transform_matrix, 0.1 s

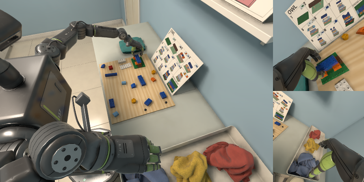R 370 -261 414, 0 0 -100, 100 0 0, 96, tips 15 -12 123, 21 106 124, 4 106 125, -13 107 122, -28 104 102. L 514 563 83, 1 -3 -100, -100 -9 0, 41, tips 15 -19 124, 24 -75 125, 6 -75 125, -10 -39 65, -22 -39 59. Base. Camera 377 -349 820, 7 59 -80, 99 -16 -3
right matrix: 0.000 1.000 -0.001 0.370 1.000 0.000 0.001 -0.261 0.001 -0.001 -1.000 0.414; gripper: 0.096; thumb: 0.015 -0.012 0.123; index: 0.021 0.106 0.124; middle: 0.004 0.106 0.125; ring: -0.013 0.107 0.122; little: -0.028 0.104 0.102
left matrix: 0.087 -0.996 0.006 0.514 -0.996 -0.087 -0.026 0.563 0.026 -0.003 -1.000 0.083; gripper: 0.041; thumb: 0.015 -0.019 0.124; index: 0.024 -0.075 0.125; middle: 0.006 -0.075 0.125; ring: -0.010 -0.039 0.065; little: -0.022 -0.039 0.059
base: 0.000 0.000 0.000

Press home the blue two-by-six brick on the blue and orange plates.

left matrix: 0.104 -0.995 0.007 0.530 -0.994 -0.105 -0.014 0.556 0.015 -0.006 -1.000 0.088; index: 0.023 -0.075 0.125; ring: -0.010 -0.040 0.065; little: -0.021 -0.039 0.060
